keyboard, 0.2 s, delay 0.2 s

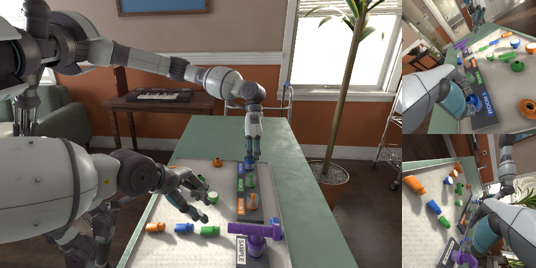R -5 444 481, 64 77 -10, 15 0 99, 24, tips 21 27 153, 22 89 155, 9 54 93. L 187 493 842, 0 100 2, -1 -2 100, 29, tips 21 -33 153, 30 -82 155, 6 -83 154. Base. Camera 592, -1 43 90, 100 3 0

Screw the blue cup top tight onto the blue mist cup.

L> s1 q14
